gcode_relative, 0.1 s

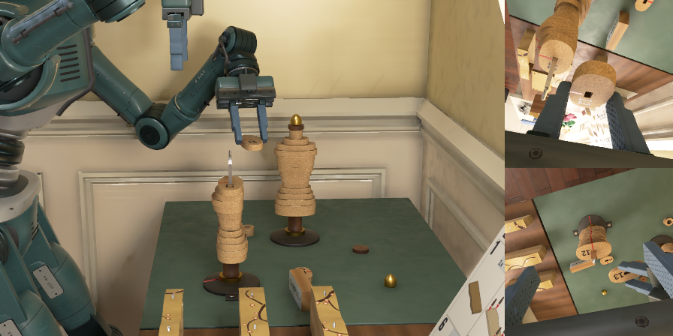R 340 -131 434, 0 -1 -100, 3 100 -1, 108. L 470 -76 276, 10 -63 -77, 99 16 -1, 38. Base. Camera 416 -1600 644, 4 96 -27, 100 -4 0

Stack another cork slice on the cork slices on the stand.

T2 G91 G1 X-2.9 Y-20.2 Z7.6 A0.0 B0.1 C-3.4 S34.8
